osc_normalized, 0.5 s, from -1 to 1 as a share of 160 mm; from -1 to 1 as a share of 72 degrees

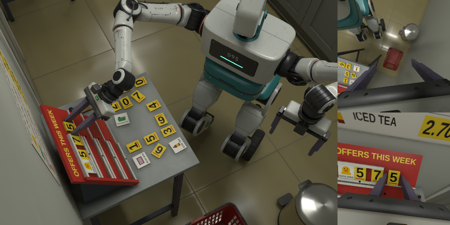R 717 -325 231, 72 -39 -57, -48 -88 0, 49. L 376 339 311, 0 0 -100, 0 100 0, 128. Camera 1073 293 1464, -42 -26 -87, -56 83 2

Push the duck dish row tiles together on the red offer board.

[0.020, 0.089, 0.014, 0.047, -0.022, 0.069, 0.25, 0.000, 0.000, 0.000, 0.000, 0.000, 0.000, -1.00]
